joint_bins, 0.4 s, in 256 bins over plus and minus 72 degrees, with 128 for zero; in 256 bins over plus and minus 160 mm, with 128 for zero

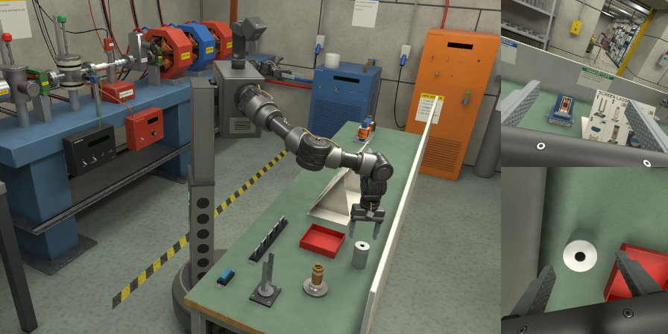R joints 60 72 -67 68 -81 -7 7, 424 -656 147, -2 -2 -100, -97 23 1, 78. L joints 0 55 42 120 -61 20 -96, 474 416 484, 72 -69 -7, -68 -72 14, 110. Torso joints 852. Base. Camera -287 -1776 1009, 21 88 -44, 98 -21 5

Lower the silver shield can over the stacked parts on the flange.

128 123 122 119 134 131 127 180 128 128 127 127 128 128 128 255 128 128 128 128
